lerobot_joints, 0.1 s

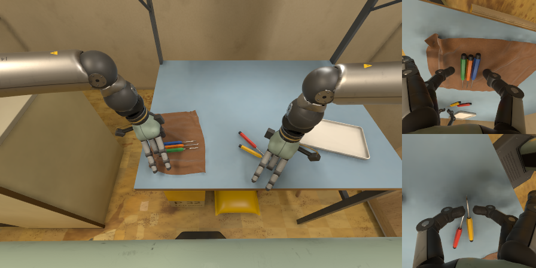R joints 108 51 -123 126 -68 1 16, 401 -244 18, -5 3 -100, -83 56 5, 13, tips 0 -16 129, 23 102 129, 0 14 131, -23 102 129. L joints 98 45 -106 119 -63 3 -10, 462 128 44, 3 -26 -97, 99 12 -1, 54, tips 0 36 145, 23 -101 131, 0 -35 147, -23 -102 129. Torso joints 680. Base. Camera 127 -1 576, 57 -1 -82, -1 -100 0
{"right_j1.pos": 108.1, "right_j2.pos": 51.2, "right_j3.pos": -122.7, "right_j4.pos": 126.4, "right_j5.pos": -67.9, "right_j6.pos": 1.3, "right_j7.pos": 15.9, "right_grip.pos": 10, "right_thumb_x.pos": 0.0, "right_thumb_y.pos": -15.9, "right_thumb_z.pos": 129.2, "right_index_x.pos": 23.0, "right_index_y.pos": 102.4, "right_index_z.pos": 129.0, "right_middle_x.pos": 0.0, "right_middle_y.pos": 14.4, "right_middle_z.pos": 131.0, "right_ring_x.pos": -23.0, "right_ring_y.pos": 101.9, "right_ring_z.pos": 129.4, "left_j1.pos": 98.2, "left_j2.pos": 45.2, "left_j3.pos": -106.5, "left_j4.pos": 118.8, "left_j5.pos": -63.0, "left_j6.pos": 2.8, "left_j7.pos": -9.8, "left_grip.pos": 43, "left_thumb_x.pos": 0.0, "left_thumb_y.pos": 36.3, "left_thumb_z.pos": 144.6, "left_index_x.pos": 23.0, "left_index_y.pos": -100.6, "left_index_z.pos": 131.0, "left_middle_x.pos": 0.0, "left_middle_y.pos": -35.5, "left_middle_z.pos": 146.6, "left_ring_x.pos": -23.0, "left_ring_y.pos": -102.5, "left_ring_z.pos": 129.4, "t1.pos": 680.2, "forward.pos": 0.0, "left.pos": 0.0, "turn_left.pos": 0.0}

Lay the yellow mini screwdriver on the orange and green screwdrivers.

{"right_j1.pos": 107.4, "right_j2.pos": 51.1, "right_j3.pos": -123.0, "right_j4.pos": 126.1, "right_j5.pos": -67.4, "right_j6.pos": 0.5, "right_j7.pos": 15.5, "right_grip.pos": 10, "right_thumb_x.pos": 0.0, "right_thumb_y.pos": -15.8, "right_thumb_z.pos": 129.3, "right_index_x.pos": 23.0, "right_index_y.pos": 102.5, "right_index_z.pos": 128.9, "right_middle_x.pos": 0.0, "right_middle_y.pos": 14.5, "right_middle_z.pos": 130.9, "right_ring_x.pos": -23.0, "right_ring_y.pos": 101.4, "right_ring_z.pos": 129.8, "left_j1.pos": 98.2, "left_j2.pos": 45.2, "left_j3.pos": -106.5, "left_j4.pos": 118.8, "left_j5.pos": -63.0, "left_j6.pos": 2.8, "left_j7.pos": -9.8, "left_grip.pos": 43, "left_thumb_x.pos": 0.0, "left_thumb_y.pos": 36.6, "left_thumb_z.pos": 144.6, "left_index_x.pos": 23.0, "left_index_y.pos": -103.8, "left_index_z.pos": 127.9, "left_middle_x.pos": 0.0, "left_middle_y.pos": -35.7, "left_middle_z.pos": 146.4, "left_ring_x.pos": -23.0, "left_ring_y.pos": -102.5, "left_ring_z.pos": 129.6, "t1.pos": 680.2, "forward.pos": 0.0, "left.pos": -0.1, "turn_left.pos": 0.0}
